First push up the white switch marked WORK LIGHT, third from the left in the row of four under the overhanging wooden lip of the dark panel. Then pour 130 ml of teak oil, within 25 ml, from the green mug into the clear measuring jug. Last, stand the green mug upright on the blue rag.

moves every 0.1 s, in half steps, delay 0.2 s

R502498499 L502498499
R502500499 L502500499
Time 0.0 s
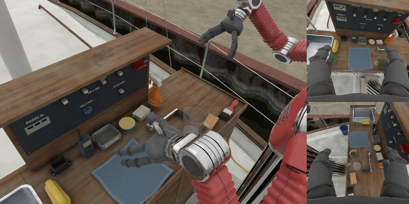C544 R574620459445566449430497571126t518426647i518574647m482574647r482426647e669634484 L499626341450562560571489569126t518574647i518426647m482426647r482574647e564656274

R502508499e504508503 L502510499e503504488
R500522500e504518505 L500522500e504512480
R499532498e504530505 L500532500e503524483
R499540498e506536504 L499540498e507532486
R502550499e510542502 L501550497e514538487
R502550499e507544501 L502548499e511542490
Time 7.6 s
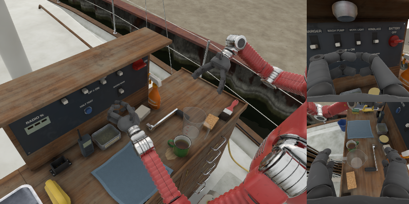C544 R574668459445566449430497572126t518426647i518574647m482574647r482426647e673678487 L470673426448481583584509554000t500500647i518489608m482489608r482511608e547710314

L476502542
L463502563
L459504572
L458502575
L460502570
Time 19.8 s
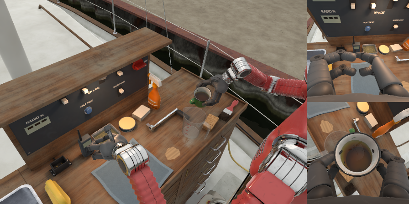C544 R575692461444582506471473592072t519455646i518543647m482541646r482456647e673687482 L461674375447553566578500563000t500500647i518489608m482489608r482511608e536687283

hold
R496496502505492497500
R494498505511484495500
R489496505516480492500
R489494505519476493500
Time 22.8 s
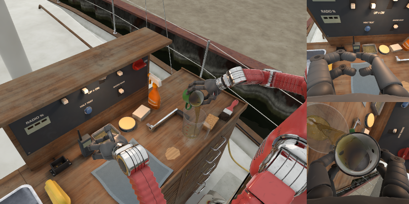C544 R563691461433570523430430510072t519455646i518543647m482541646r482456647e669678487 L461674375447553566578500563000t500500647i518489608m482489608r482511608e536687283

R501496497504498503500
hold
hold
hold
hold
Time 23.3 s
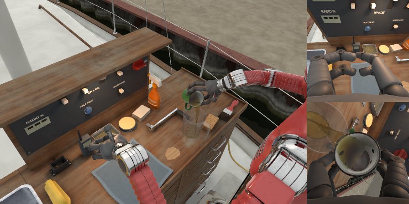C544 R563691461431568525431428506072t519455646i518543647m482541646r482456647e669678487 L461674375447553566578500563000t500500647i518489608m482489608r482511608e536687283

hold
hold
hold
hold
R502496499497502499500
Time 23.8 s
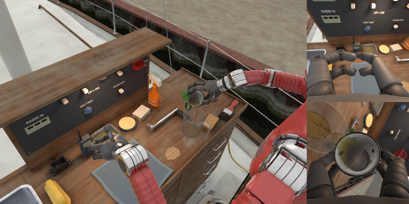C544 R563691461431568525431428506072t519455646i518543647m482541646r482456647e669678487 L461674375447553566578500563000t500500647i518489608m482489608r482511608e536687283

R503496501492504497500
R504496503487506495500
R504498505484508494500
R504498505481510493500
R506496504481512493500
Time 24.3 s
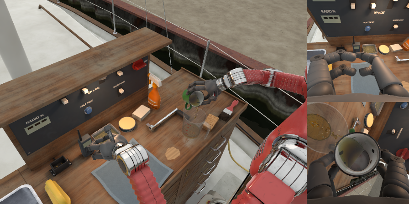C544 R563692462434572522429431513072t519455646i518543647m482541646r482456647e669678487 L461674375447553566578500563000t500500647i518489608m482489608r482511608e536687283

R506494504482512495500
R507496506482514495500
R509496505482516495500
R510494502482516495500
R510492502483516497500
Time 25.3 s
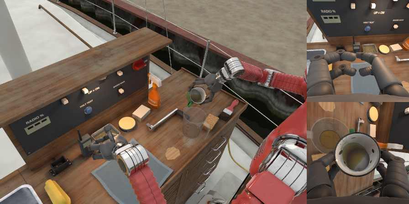C544 R567691464445583512434448555072t519455646i518543647m482541646r482456647e667679486 L461674375447553566578500563000t500500647i518489608m482489608r482511608e536687283

R514496498482522500500
R516498497481524502500
R515500495481524502500
R515500495482524504500
R514500493482524504500
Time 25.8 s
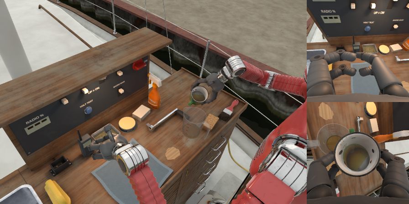C544 R571692463447584509449459576072t519455646i518543647m482541646r482456647e669683484 L461674375447553566578500563000t500500647i518489608m482489608r482511608e536687283

R513500494482522504500e515512495
R512500492485518505500
R509498496489514505500
hold
R501496497498502501500
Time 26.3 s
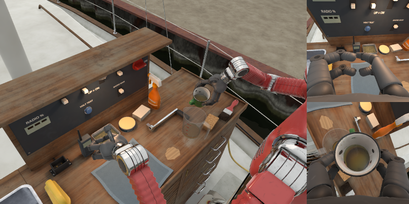C544 R574693462445583506466471589072t519455646i518543647m482541646r482456647e672686482 L461674375447553566578500563000t500500647i518489608m482489608r482511608e536687283

hold
R502496499500500500500
hold
hold
Re503490507
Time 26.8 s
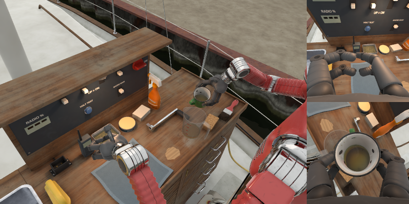C544 R574693462445583506468472591072t519455646i518543647m482541646r482456647e673687482 L461674375447553566578500563000t500500647i518489608m482489608r482511608e536687283

R501496497e509472520
Re513460527
Re515454528
R502496499e514454525
R501496497498502501500e511464519
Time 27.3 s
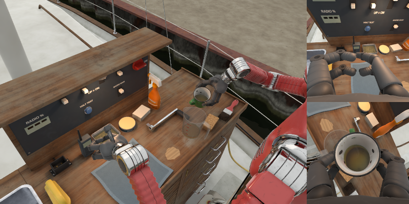C544 R574693462445583506468472591072t519455646i518543647m482541646r482456647e675679487 L461674375447553566578500563000t500500647i518489608m482489608r482511608e536687283

R499498489493508503500e503488507 L501498497
R494498478487514506500
R491498471482520508500
R482496462479520512500
R467498449477520513500
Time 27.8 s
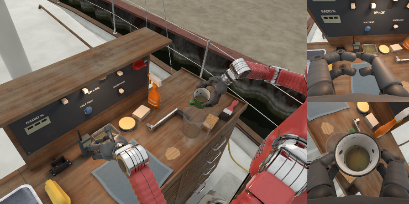C544 R573693459443582505476477594072t519455646i518543647m482541646r482456647e675677488 L461674375447553566578500563000t500500647i518489608m482489608r482511608e536687283

R451498437479516512500
R437498432485508509500
R432498430488502508500
R429500427488500508500e428518463
R432508430490498507500e433516461
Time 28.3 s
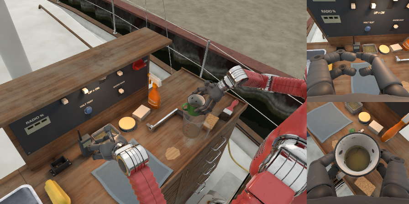C544 R563693446436577500491492599072t519455646i518543647m482541646r482456647e664685482 L461674375447553566578500563000t500500647i518489608m482489608r482511608e536687283

R433520432495496504500e439518458
R433532432497494504500e441518455
R436536435499494503500
R440540438500494500500
R438540438500492500500
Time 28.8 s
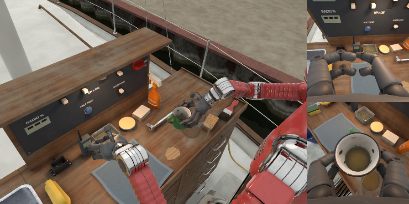C544 R543698427433574493488499599072t519455646i518543647m482541646r482456646e646689471 L461674375447553566578500563000t500500647i518489608m482489608r482511608e536687283

R437540437501492502500e451506452
R437540437501492502500e450504450
R437540437501492502500e450502446
R437540437500494500500e453500442
R437540437500494500500e453496442
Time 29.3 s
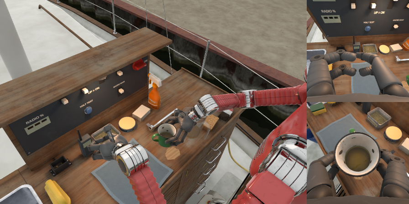C544 R524711408433574488481499598072t519455646i518543647m482541646r482456646e629692454 L461674375447553566578500563000t500500647i518489608m482489608r482511608e536687283

R438542438500492500500e453486447
R442546441501492502500e458486447
R454550453e469494448
R467554467500498500500
R482548480498498501500
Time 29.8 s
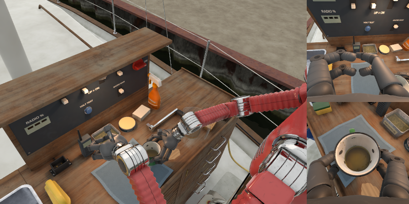C544 R507723391434574484475499597072t519455646i518543647m482541646r482456646e617689439 L461674375447553566578500563000t500500647i518489608m482489608r482511608e536687283

R491538491
R497526495e497500495
R498514496e495492503
R499512498e493490503
R499510498e495494503
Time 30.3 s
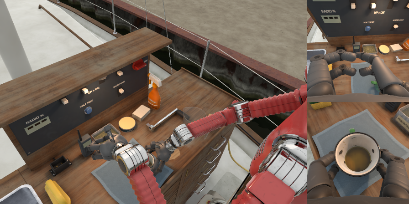C544 R503734387434573483475499597072t519455646i518543647m482541646r482456646e616690434 L461674375447553566578500563000t500500647i518489608m482489608r482511608e536687283

hold
hold
hold
Rt500513499i500477496m500477496r500524496
R502500499t500506500i500490499m500490499r500510499
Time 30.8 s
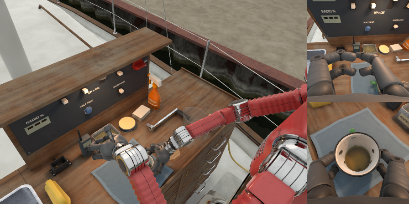C544 R503736387434573483475499597072t519455646i518543647m482542646r482457646e615689434 L461674375447552566578500563000t500500647i518489608m482489608r482511608e536687283

Rt500499500i500500501m500500501r500500501
Ri500501500m500501500r500499500
R500500500t500499500
Ri500500499m500500499r500499500
Rt500498500i500502500m500502500r500498500
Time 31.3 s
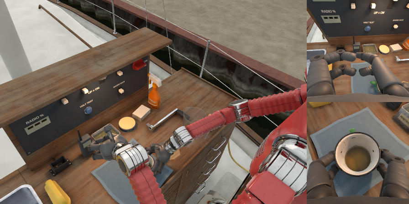C544 R503736387434573483475499597076t519453646i518545647m482544647r482455647e615689434 L461674375447552566578500563000t500500647i518489608m482489608r482511608e536687283

Rt500494500i500506500m500507500r500494500
Rt500491500i500510500m500511500r500491500
Rt500492500i500509500m500511500r500491500
Rt500496500m500507500
Rm500503500
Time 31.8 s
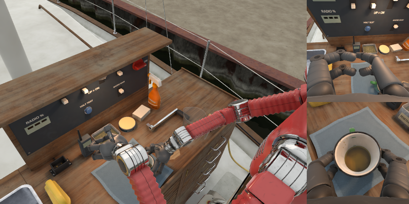C544 R503737387434573483475499597086t519448646i518550647m482549647r482449647e615689434 L461674375447552566578500563000t500500647i518489608m482489608r482511608e536687283

hold
hold
R502496499r500501500
R510488502t500497500i500504500m500503500r500497500
R520476504t500493500i500507500m500507500r500493500
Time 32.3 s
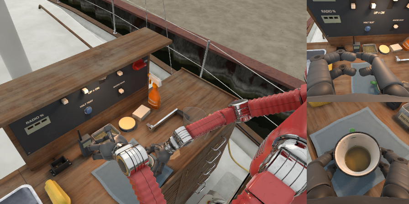C544 R503737387434573483475499597096t519444646i518556647m482556647r482444647e615689434 L461674375447552566578500563000t500500647i518489608m482489608r482511608e536687283

R530460508t500491500i500509500m500509500r500491500
R538446511
R540432510e514490544
R539424508
R534424506
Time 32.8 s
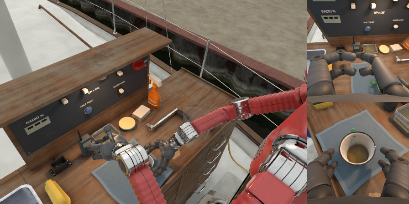C544 R510727389434573483475499597114t519435646i518564647m482564647r482436647e619689443 L461674375447552566578500563000t500500647i518489608m482489608r482511608e536687283

R527432505
R518442505
R514454502
R507470501e494484511
Re496490506
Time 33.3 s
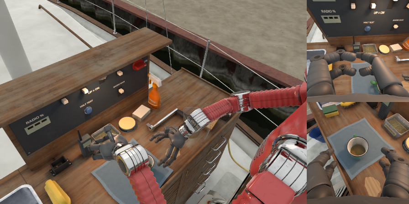C544 R517710391434573483475499597115t519434646i518565647m482565647r482435647e619686449 L461674375447552566578500563000t500500647i518489608m482489608r482511608e536687283

R502498499
hold
hold
Lt502507503i500498508m500498508r500502508
Lt505529506i500485527m500485527r500515527
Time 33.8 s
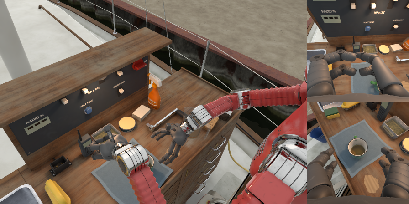C544 R518708391434573483475499597115t519434646i518565647m482565647r482435647e619684450 L461674375447552566578500563000t500500647i518489608m482489608r482511608e536687283

Lt512553505i500459538m500459538r500541538
Lt514557499i500443529m500443529r500557529
Lt510542495i500455513m500455513r500545513
Lt505526493
Lt504513496i500489499m500489499r500511499
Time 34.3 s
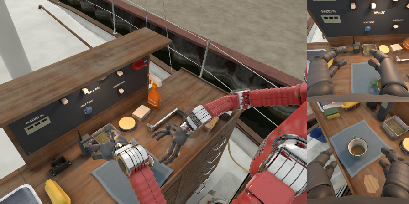C544 R518708391434573483475499597115t519434646i518565647m482565647r482435647e619684450 L461674375447552566578500563096t513556652i518443648m482444648r482557648e536687283

hold
Li500497499
hold
hold
hold
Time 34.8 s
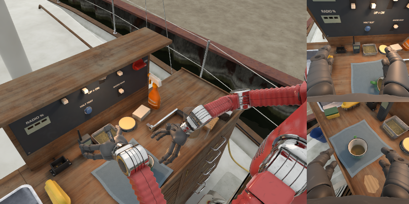C544 R518708391434573483475499597115t519434646i518565647m482565647r482435647e619684450 L461674375447552566578500563126t518574647i518426647m482425647r482575647e536687283

hold
hold
hold
hold
hold
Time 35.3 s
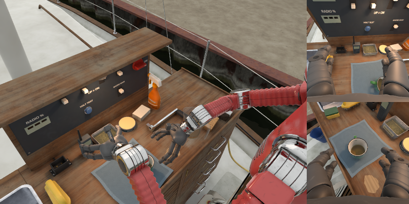C544 R518708391434573483475499597115t519434646i518565647m482565647r482435647e619684450 L461674375447552566578500563126t518574647i518426646m482426647r482574647e536687283

hold
hold
hold
hold
hold
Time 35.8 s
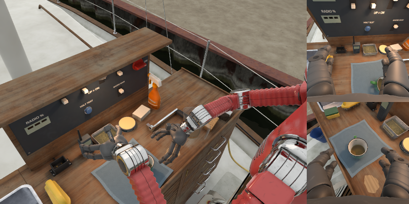C544 R518708391434573483475499597115t519434646i518565647m482565647r482435647e619684450 L461674375447552566578500563126t518574647i518426646m482426647r482574647e536687283

done
